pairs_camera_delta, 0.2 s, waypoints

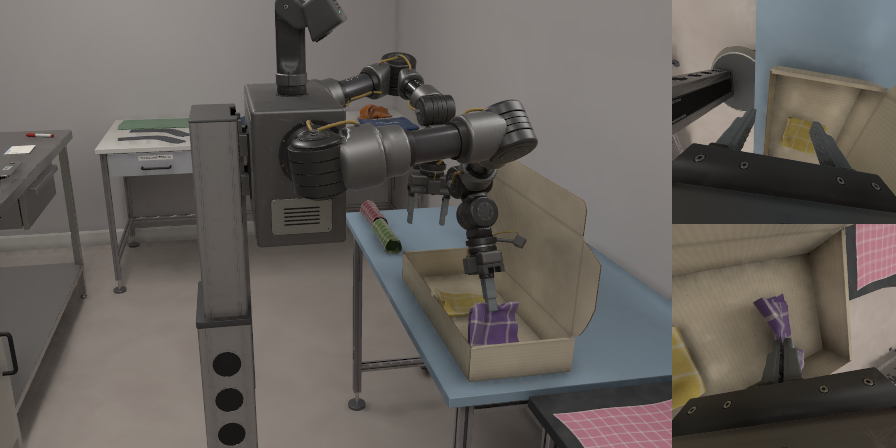R 346 182 1495, 14 99 -8, 12 -9 -99, 3. L 237 -12 1769, -8 96 25, 99 6 11, 75. Base. Camera 776, -1 -94 -34

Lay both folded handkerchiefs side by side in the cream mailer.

R: position x=-3 y=+4 z=+18 rotation rx=+1.1 ry=-0.1 rz=+0.1 grip=+1 | L: position x=+0 y=+0 z=+0 | base forward=+0 left=+0 turn_left=+0.0
